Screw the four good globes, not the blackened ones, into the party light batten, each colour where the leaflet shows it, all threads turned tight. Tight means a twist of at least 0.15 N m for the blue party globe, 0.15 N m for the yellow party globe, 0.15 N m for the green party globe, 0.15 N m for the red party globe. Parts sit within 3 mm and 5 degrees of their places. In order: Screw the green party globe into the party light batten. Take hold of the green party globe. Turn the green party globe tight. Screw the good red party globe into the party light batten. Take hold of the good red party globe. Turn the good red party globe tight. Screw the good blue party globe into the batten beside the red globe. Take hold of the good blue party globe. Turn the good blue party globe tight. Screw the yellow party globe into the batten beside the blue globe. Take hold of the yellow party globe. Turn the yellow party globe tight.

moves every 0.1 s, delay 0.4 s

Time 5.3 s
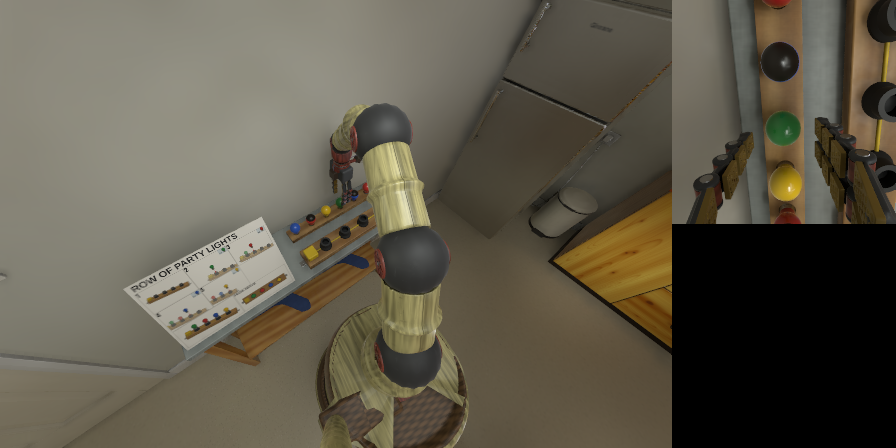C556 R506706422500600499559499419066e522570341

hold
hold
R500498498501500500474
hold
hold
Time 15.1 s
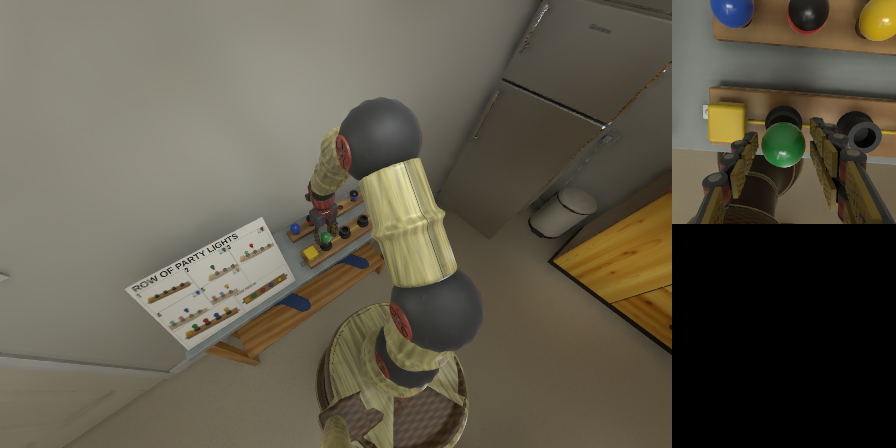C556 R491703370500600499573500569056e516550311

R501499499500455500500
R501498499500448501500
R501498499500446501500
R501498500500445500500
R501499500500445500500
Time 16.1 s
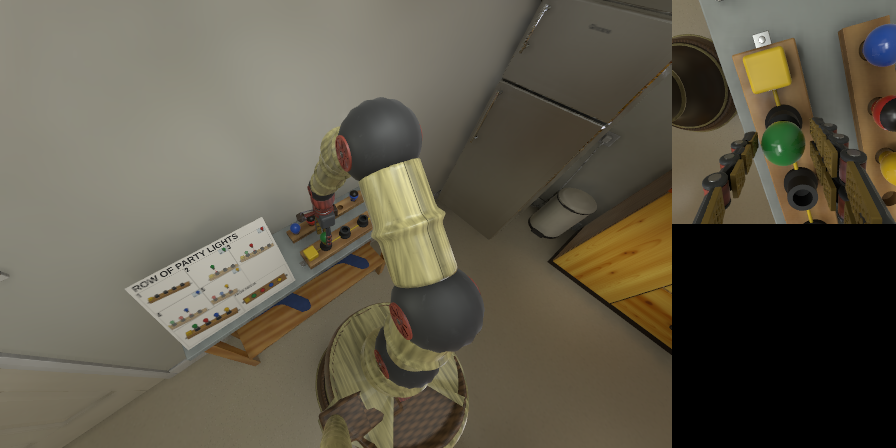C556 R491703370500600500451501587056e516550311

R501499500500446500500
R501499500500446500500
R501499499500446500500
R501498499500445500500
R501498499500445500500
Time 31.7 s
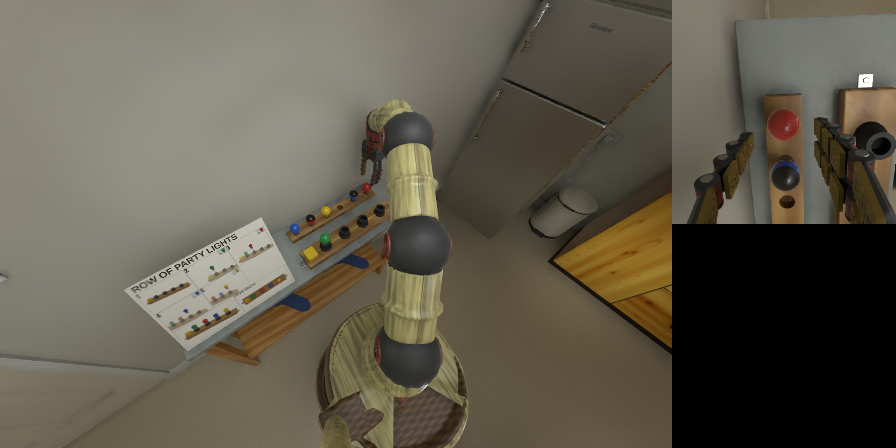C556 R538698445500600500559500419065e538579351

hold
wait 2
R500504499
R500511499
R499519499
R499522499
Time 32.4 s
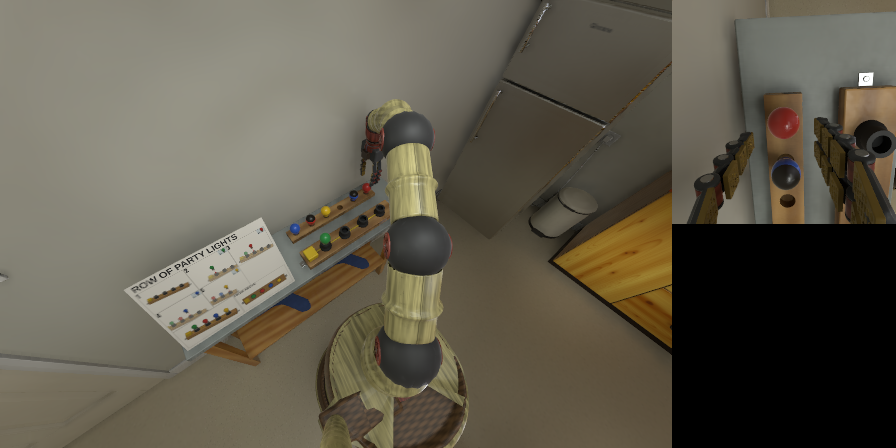C556 R538698445500600500559500419065e538579351

R499523498
R500522498
R500518498
R500512499
R499505499
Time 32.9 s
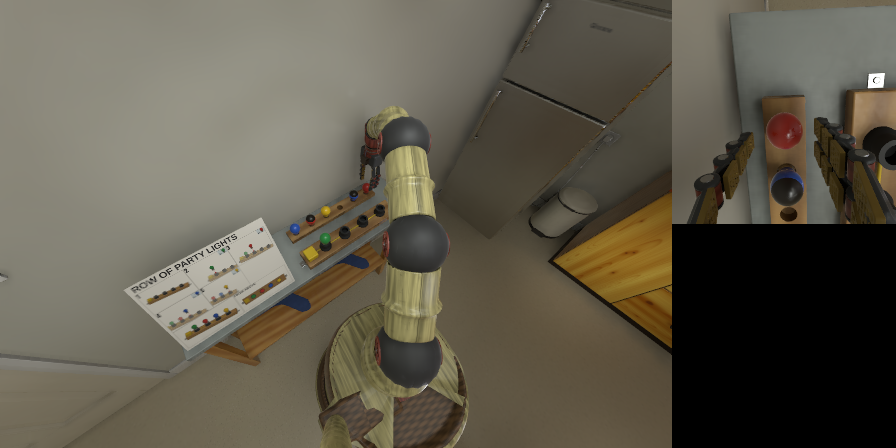C556 R537708445500600500559500419065e538584354

hold
hold
R500497499500500500475
hold
hold
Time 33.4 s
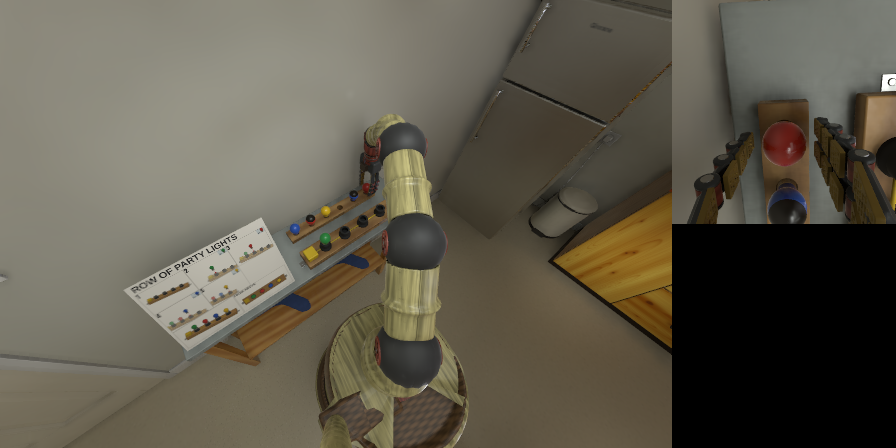C556 R537714445500600500559500419065e538588355

R500498498
hold
hold
hold
hold
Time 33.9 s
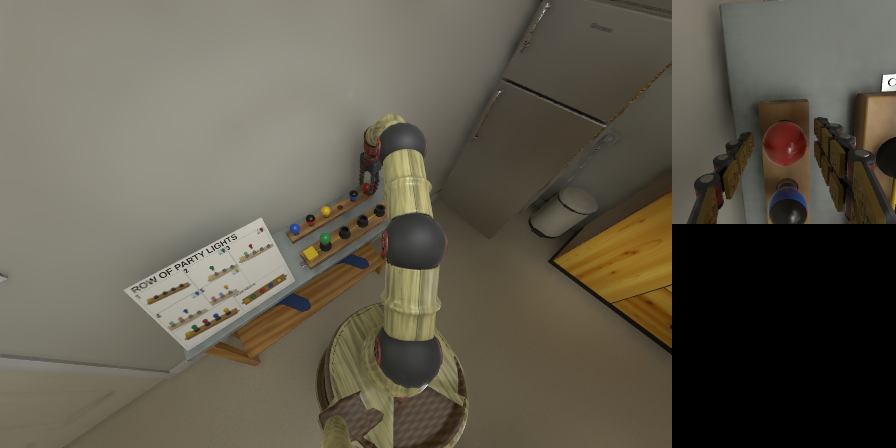C556 R537714445500600500559500419063e538588356

hold
hold
R499498499500500500496
hold
hold
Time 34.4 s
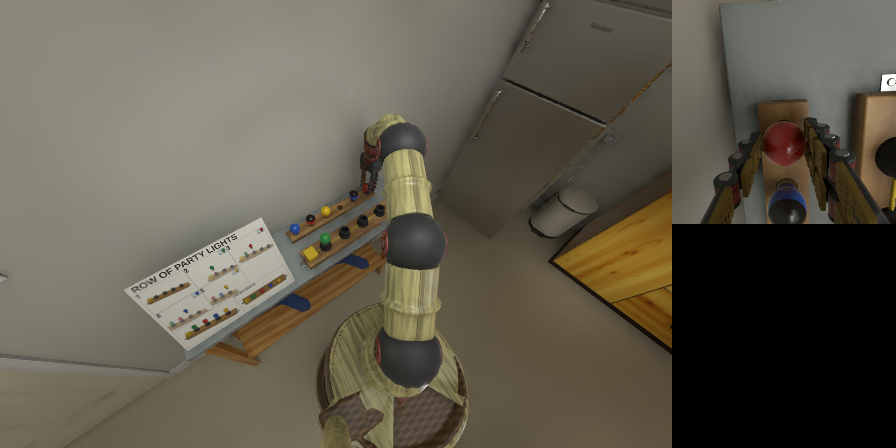C556 R538714445500600500559500419043e538588356

R500498498
hold
hold
hold
R500491499
R499484498
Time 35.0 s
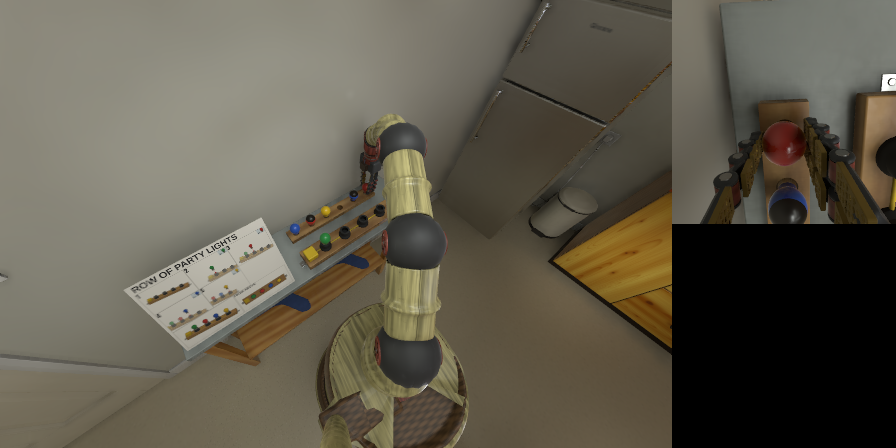C556 R537714445500600500559500419043e538588356

R498474496501498500500
R497468492501495499500
R494460486500491499500
R490458477499487500500
R484467463499483500500
R479479451500480500500
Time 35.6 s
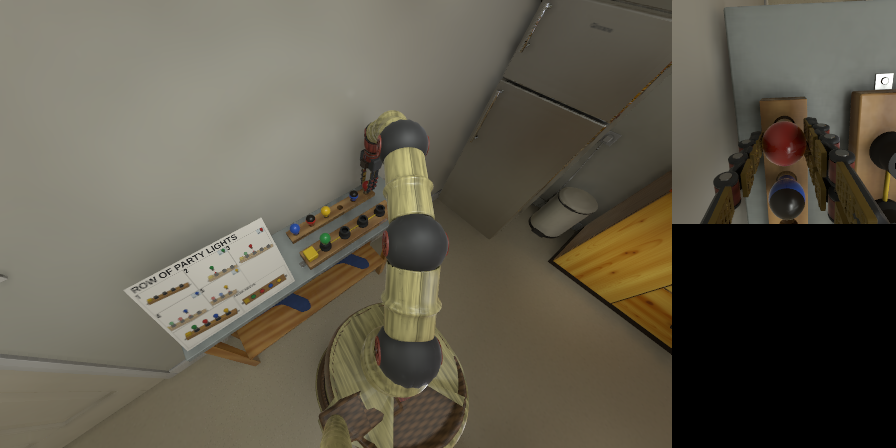C556 R537709444500600500560500420043e537584353

R475490444500480500500
R475495443499482500500
R475499443498482500500
R475500444499482500500
R475499444499481500500
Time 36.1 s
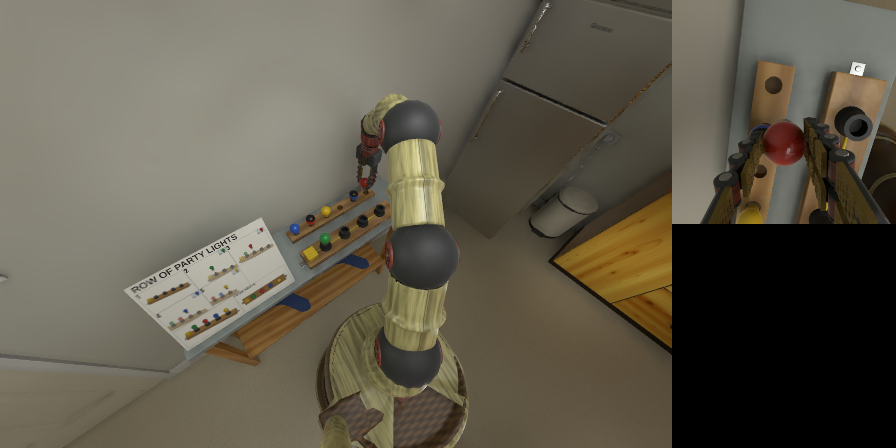C556 R530692428500600502580501440043e533563336

R476499445499482500500
R480500452499485500500
R484501461499489500500
R489502473499492501500
R493502483499495501500
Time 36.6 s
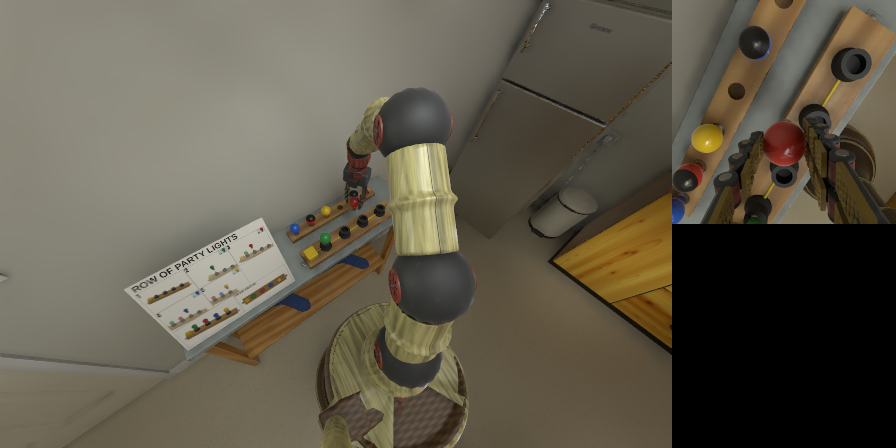C556 R518692402501600501594500467043e529553322

R497500492
hold
R501498499
hold
hold
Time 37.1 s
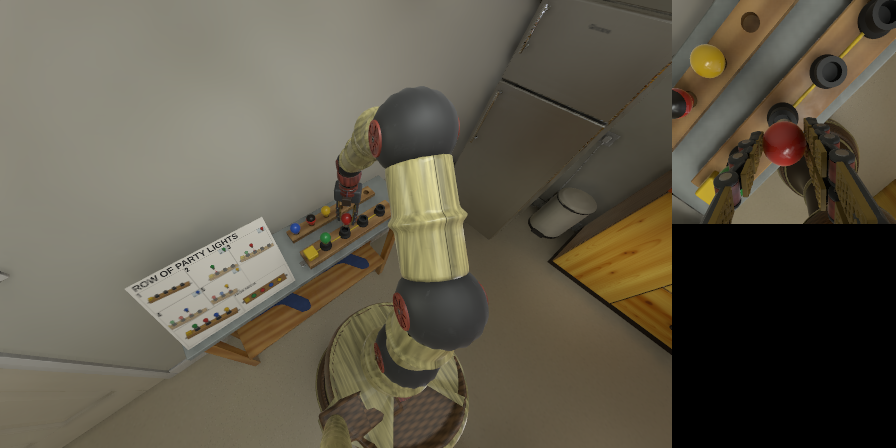C556 R511693385500600501599500485043e526548313

hold
hold
R501499500
hold
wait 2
R500504499
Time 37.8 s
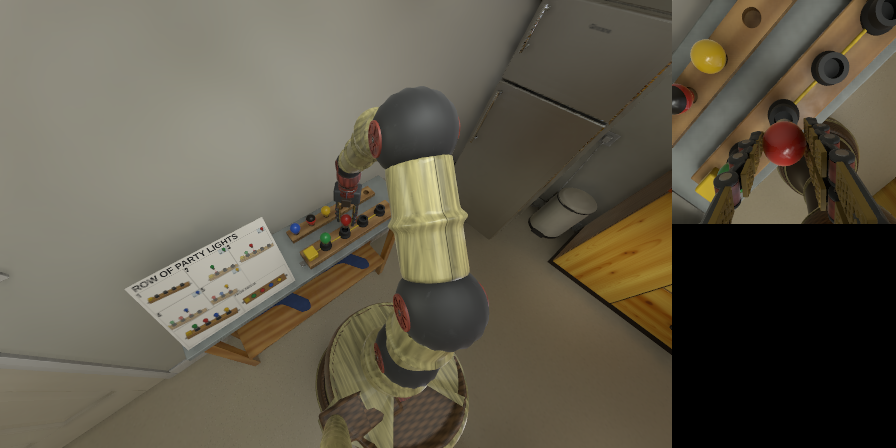C556 R511693384500600500599500486043e526548312

R500510499
R499514499
R499513499
R500511499
R501509499
R501507499
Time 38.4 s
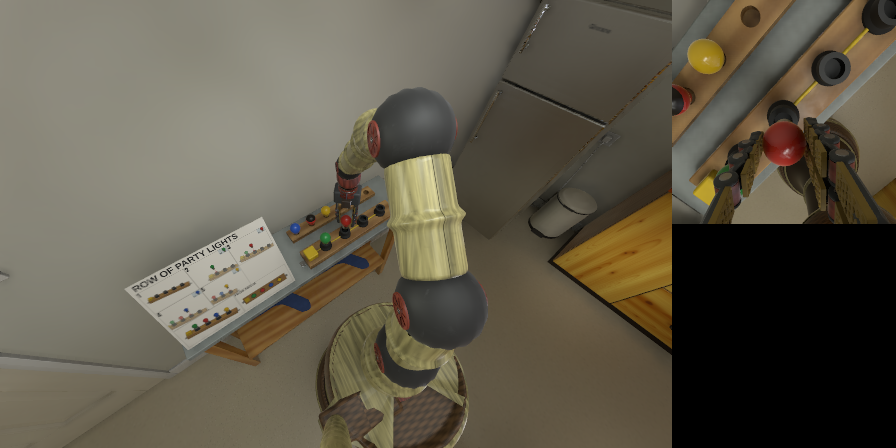C556 R511696384500600500599500486043e526549314

R501505499500502500500
R500502499500513500500
R501499499500526500500
R501500499500540500500
R500500499500550500500
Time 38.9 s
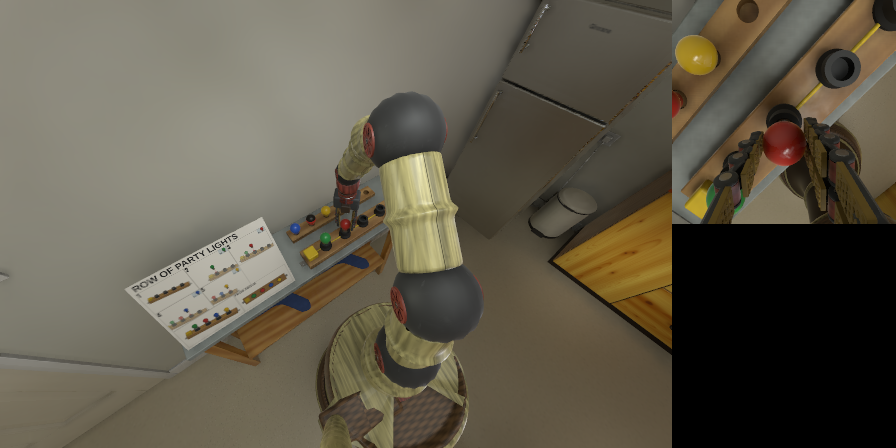C556 R510702384500600500599500486043e525552318

R500500499500554500500
R500500499500555500500
R500500499500555501500
R500500499501555501500
R500500499500555500500
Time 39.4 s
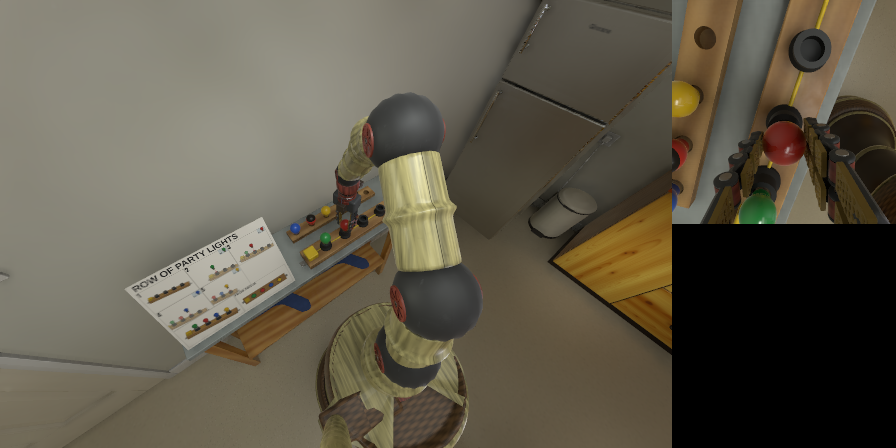C556 R510703384500600500572500430043e525552318

R500499499500555500500
R500499499501555501500
R500499499501555501500
R500499499500555500500
R500499499500555500500
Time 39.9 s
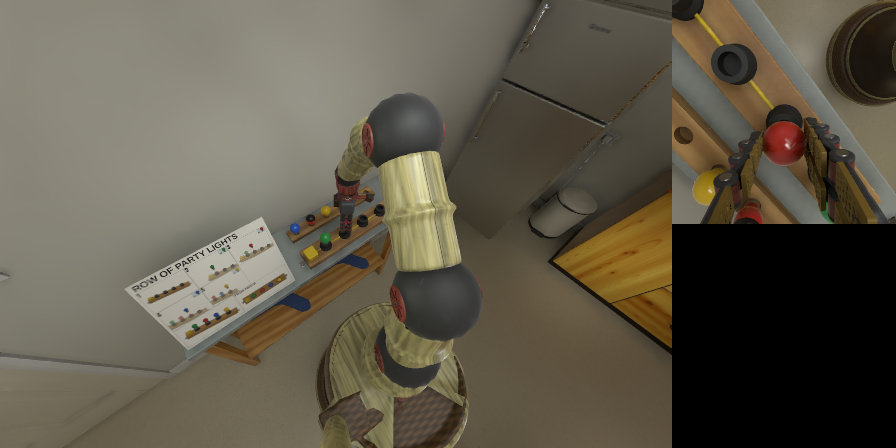C556 R510703384501600500482500402043e525552319

R500499499500555500500
R500499499501554501500
R500499500501554501500
R500499500500555500500
R500499500500555501500
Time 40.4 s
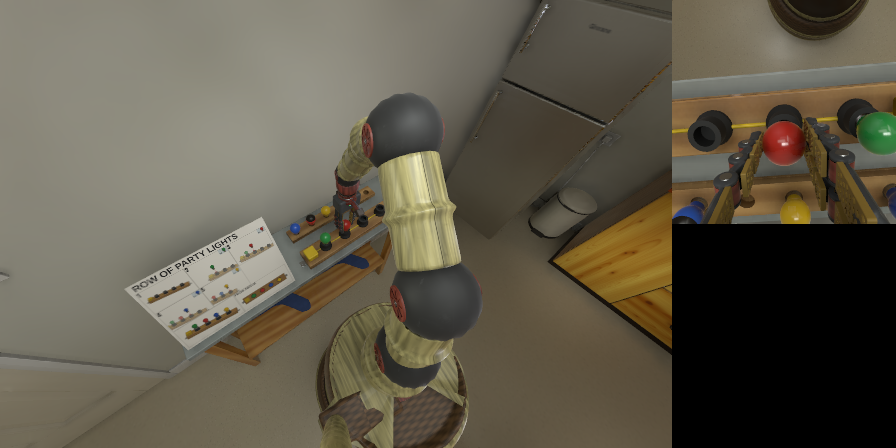C556 R510703384500600500408500462043e525552318

R500499500501555501500
R500499500501555500500
R501499500501555501500
R501499500501555501500
R501499500501555501500
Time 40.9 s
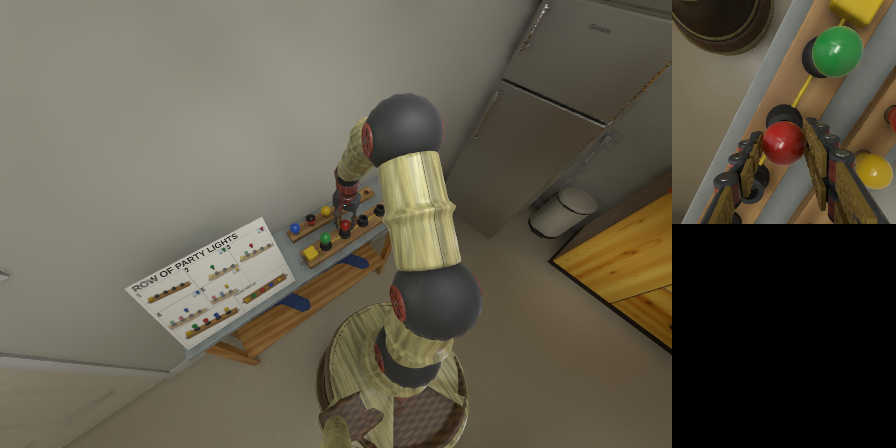C556 R510703384500600500412500547043e525553319

R501499499501555500500
R501499499501555500500
R501499499501554500500
R501499499501553500500
R501499499501545500500
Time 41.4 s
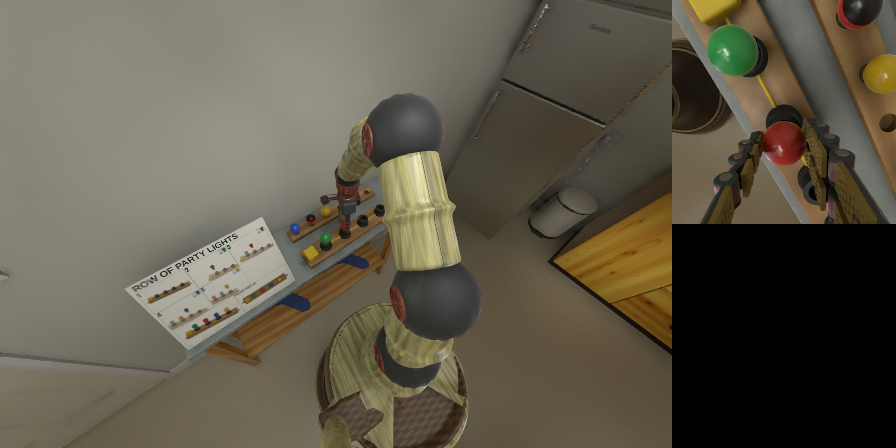C556 R511703384500600500501500600043e525553319

R501499499501534500500
R501499499501519500500
hold
hold
hold
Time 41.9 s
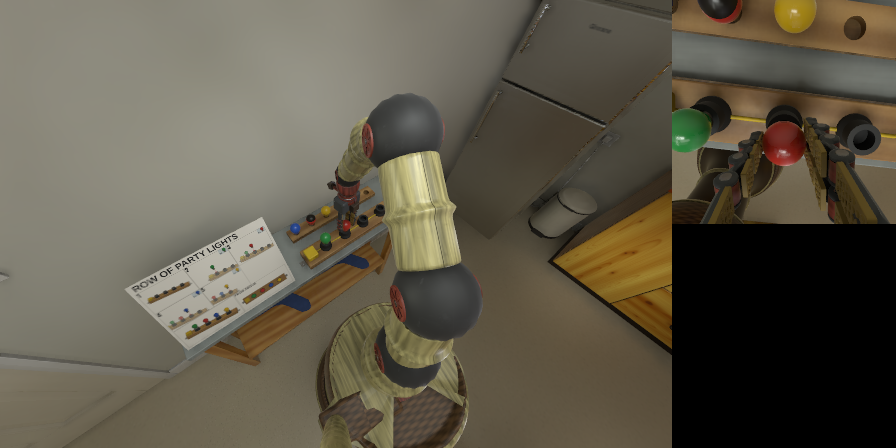C556 R510703384500600500574500567043e525553318

R501499499500500499513
hold
hold
hold
hold
hold
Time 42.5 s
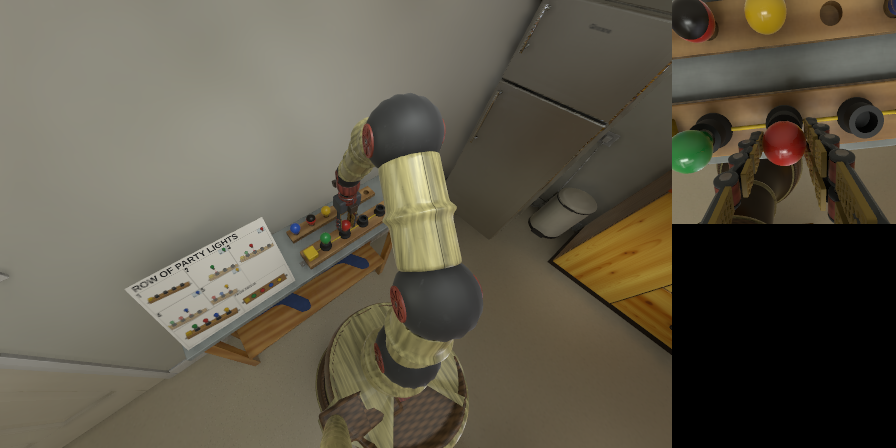C556 R510703384500600500585500553043e525553318

hold
hold
R500498499500493500500
R500498499500480500500
R500498499500466500500
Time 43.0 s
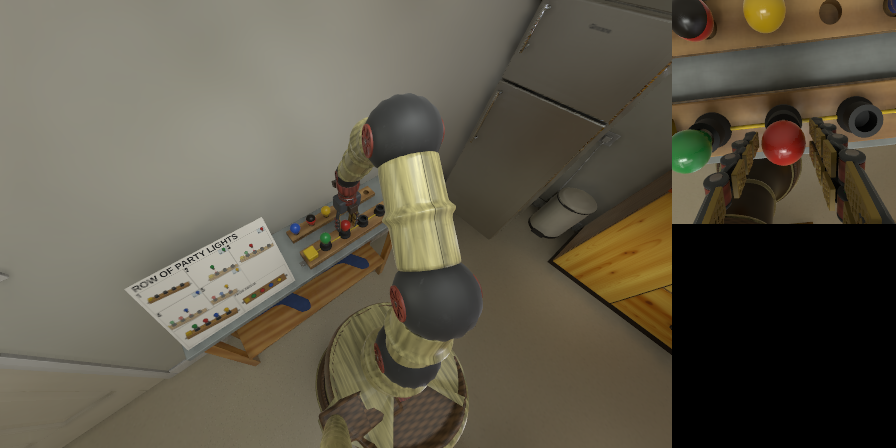C556 R511703384500600500585499553056e525553318

R501499499500455500500
R501499499500448500500
R501499499500446500500
R500498499500446500500
R500498499500446500500
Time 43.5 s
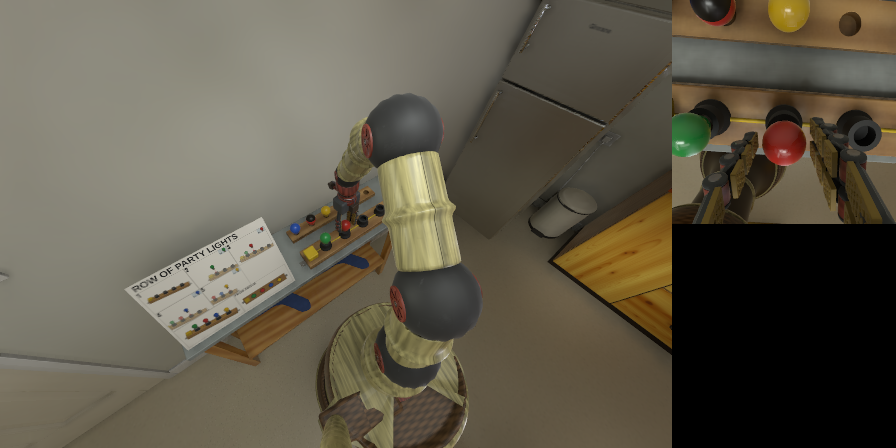C556 R510703384500600500568499574056e525553318

R500498499500445500500
R501499500500445500500
R501499500500446500500
R501498499500446499500
R500498499500446499500
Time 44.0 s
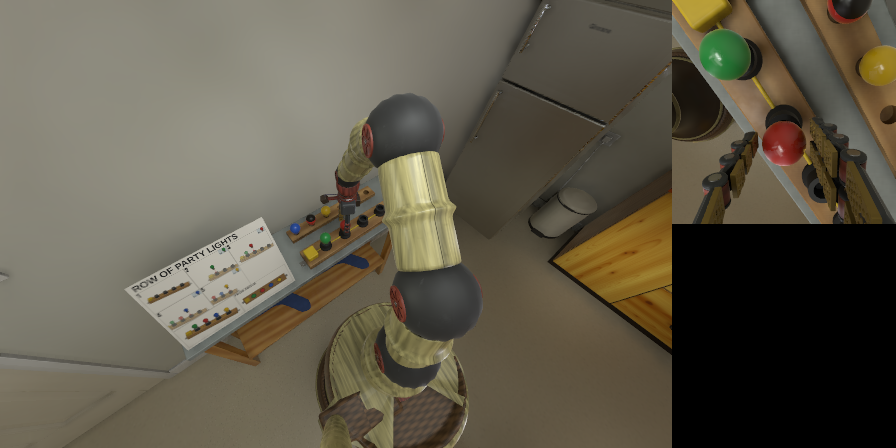C556 R510703384500600500469500595056e525553318

R500498499500445500500
R500499499500445500500
R501499499500446500500
R501499499500446500500
R501498499500446500500
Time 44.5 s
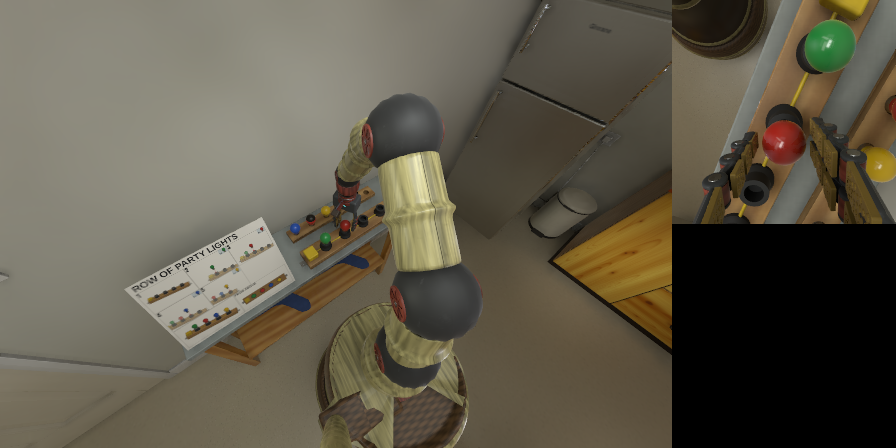C556 R510703384500600500407500537056e525553318

R500498499500451500500
R500498499500460500500
R500499499501473500500
hold
R500498499500497500500
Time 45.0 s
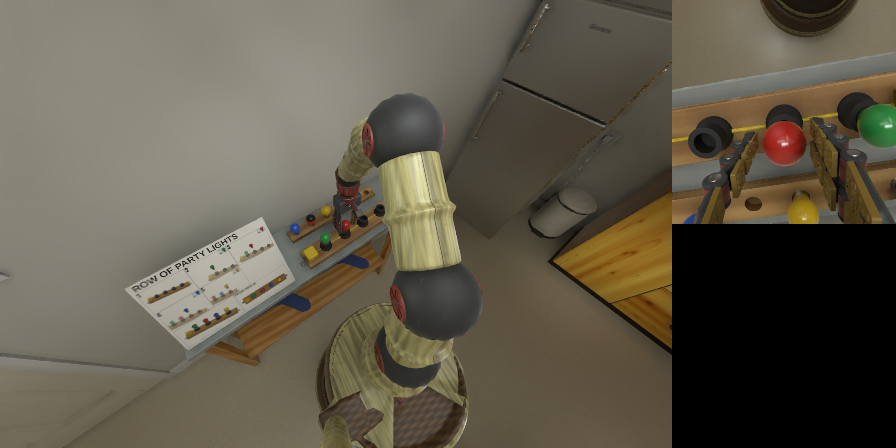C556 R511703384500600500418500443056e525553319

hold
R501499500500500500484
R501499499
hold
hold
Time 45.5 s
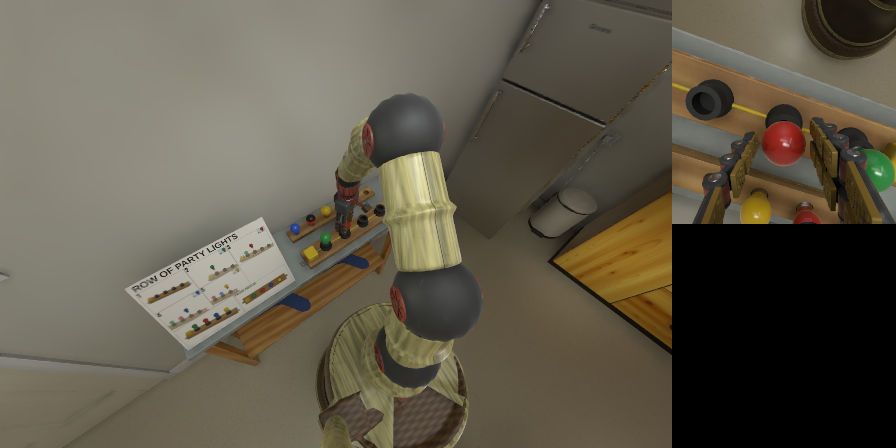C556 R510703384500600500448500415056e525553319

hold
hold
hold
hold
hold
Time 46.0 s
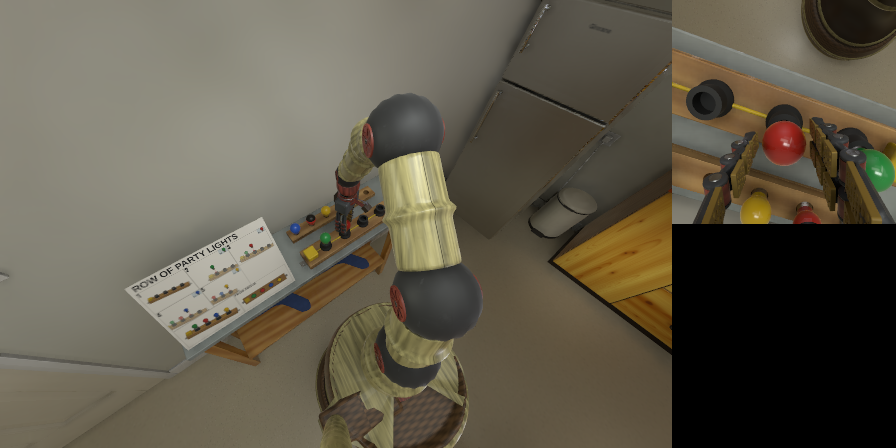C556 R511703384500600500448500415050e525553318

R500499499500500500496
R500499499500507500500
R500499499500520500500
R500499499500534500500
R500499499500545500500
R500499499500552500500
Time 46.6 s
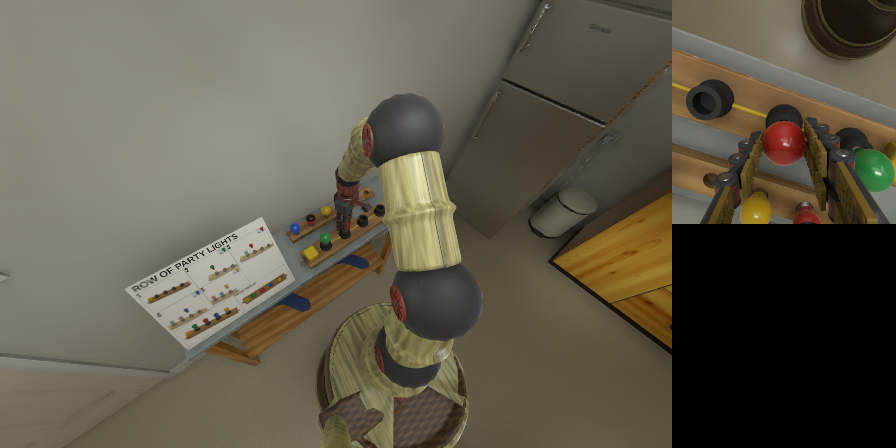C556 R510703384500600500447500415043e525553319

R500499499500554500500
R500499499500555500500
R500499499501555501500
R501499499501555501500
R500499499500554501500
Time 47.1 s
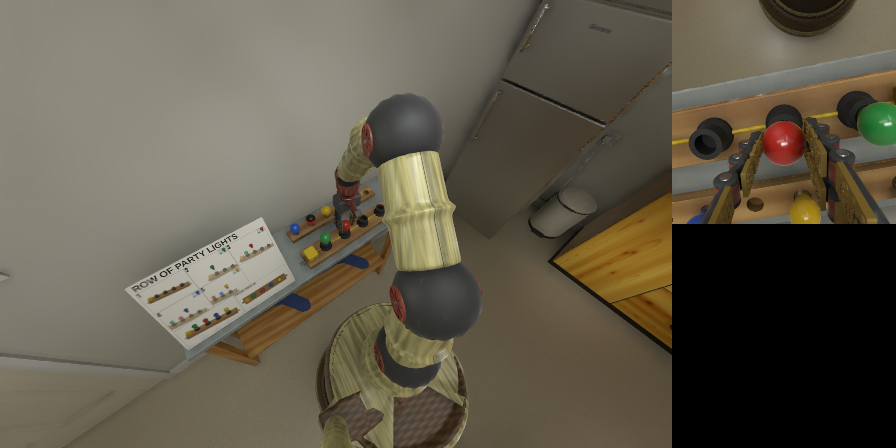C556 R510704384500600500404500472043e525553319

R500499499500554501500
R500499499500555501500
R500499499501555501500
R500499499501555500500
R500499499501554500500
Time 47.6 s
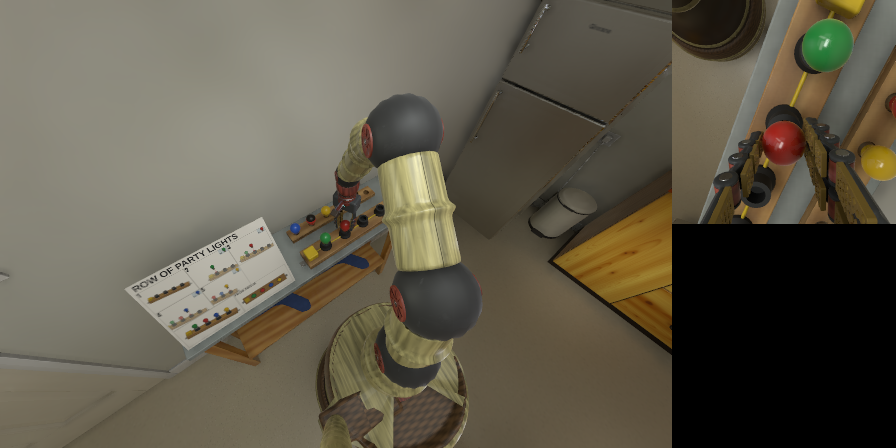C556 R511704384500600500417500556043e525553319

R501499499501554501500
R501499499501555501500
R501499499501555500500
R500499499500549500500
R500499499500540500500
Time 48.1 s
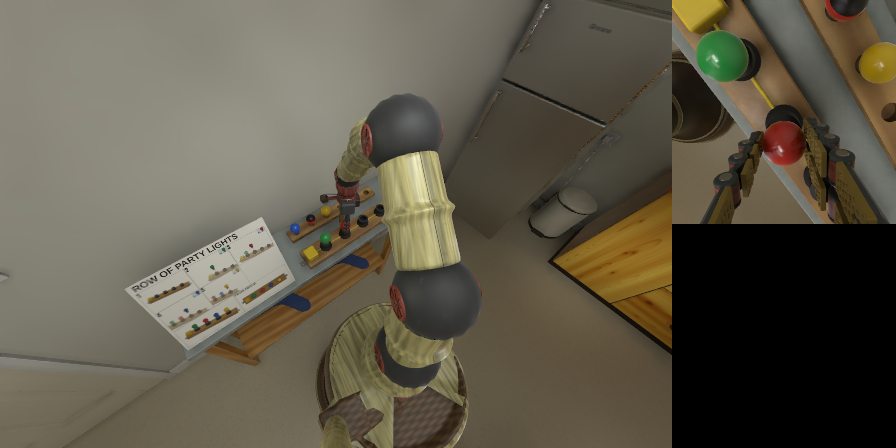C556 R510704384501600500501500600043e525553319

R501499499500526500513
R501498499500512500500
hold
hold
hold
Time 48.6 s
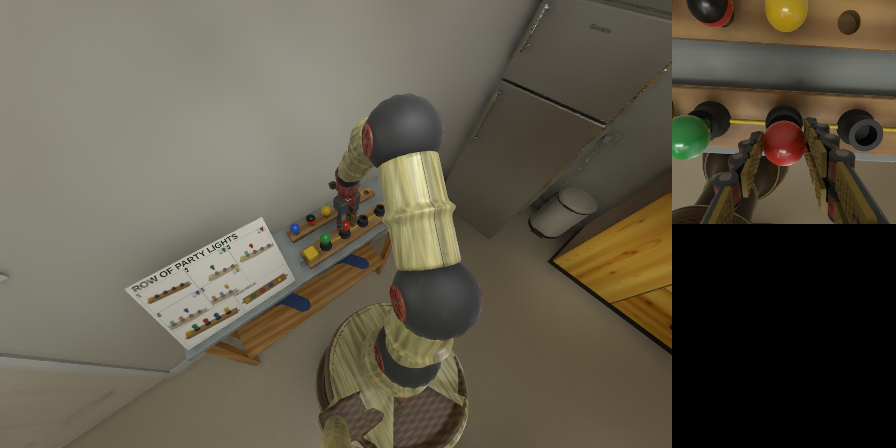C556 R510704384500600500578500562043e525553319

hold
hold
hold
R500499499500493500500
R500499499500480500500
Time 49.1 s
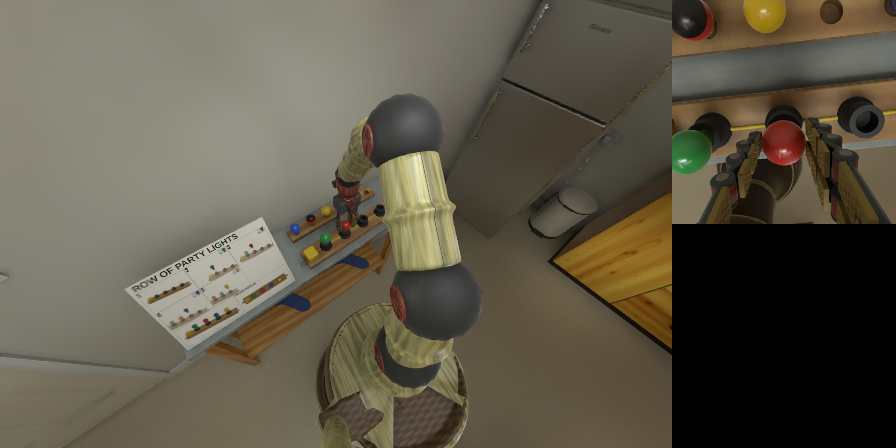C556 R511704384500600500584500554050e525553319

R500499499501465500500
R500498499501453500500
R500498499500446500500
R501498499500444499500
R501499499500444499500
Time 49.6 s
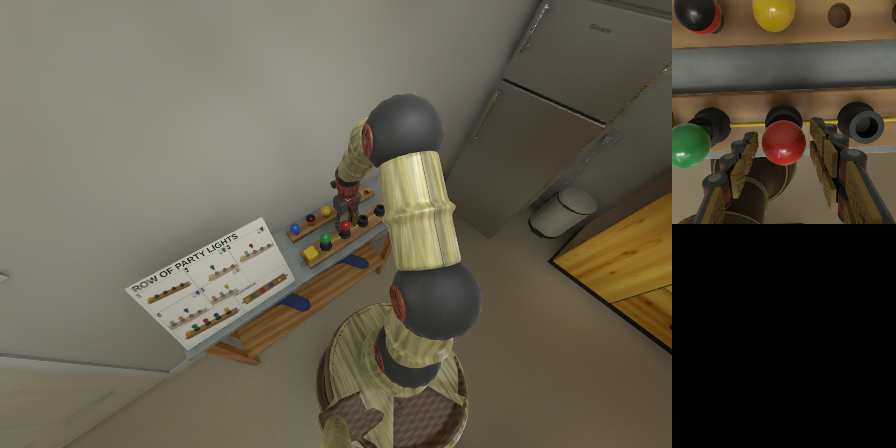C556 R511704384500600500577500564056e525553319

R500499499500444500500
R500498499500444500500
R501498500500444500500
R501498499500443500500
R501499499500443499500
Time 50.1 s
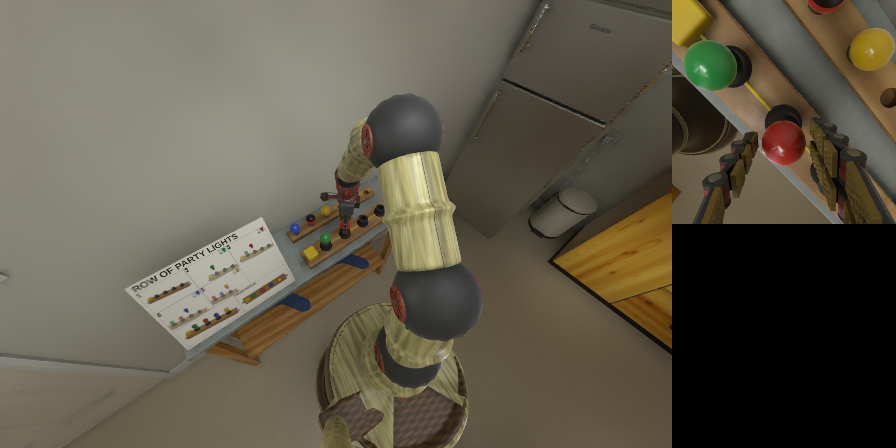C556 R510704384500600501485500599056e525553319

R500499499500444499500
R500499499500444500500
R501498499500444500500
R501498499500444500500
R500498499500449500500
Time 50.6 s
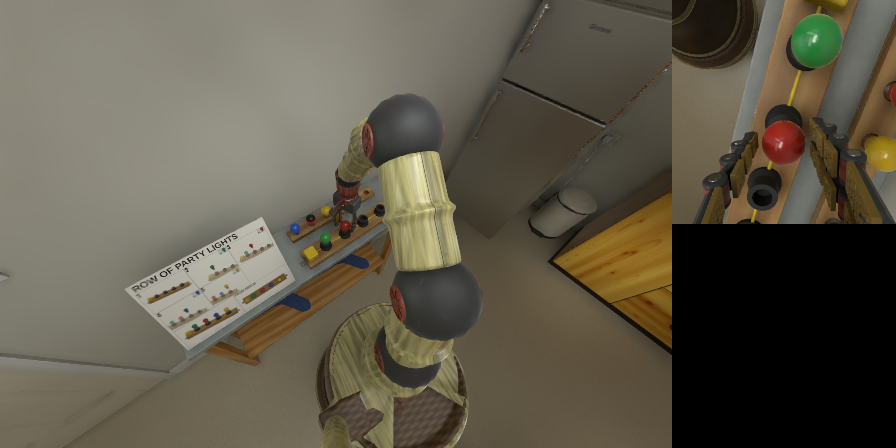C556 R510704384500600501408500539056e525553319

R500499500500458500500
R501499499500473499500
R501499499500488499500
R500498499500497500500
hold
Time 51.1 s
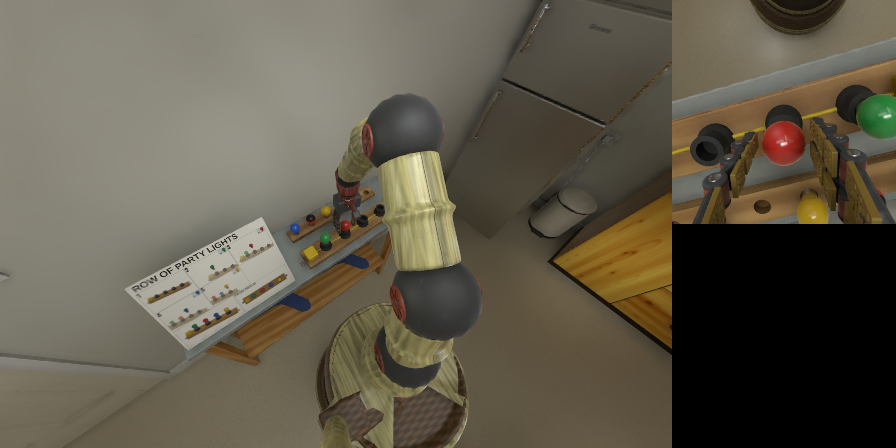C556 R510704384500600500415500447056e525553319

hold
hold
R500499499500500500484
hold
hold
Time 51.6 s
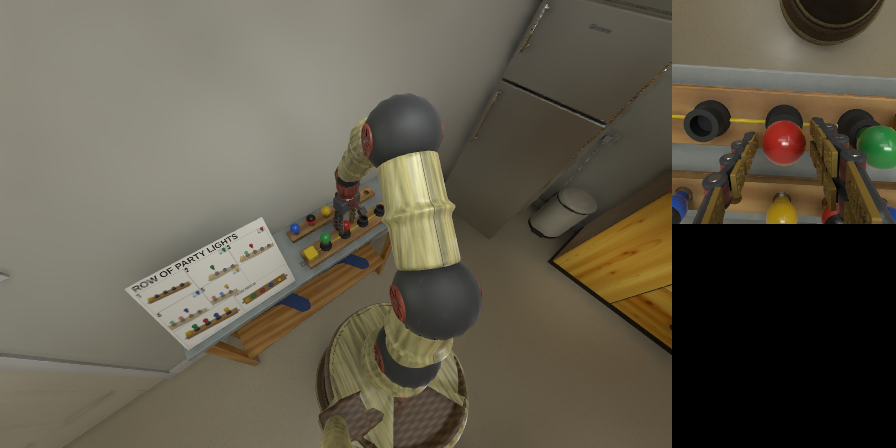C556 R510704384500600500426500433056e525553319

R501498499
hold
hold
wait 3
R500499499501500500496
R500499499501507500500
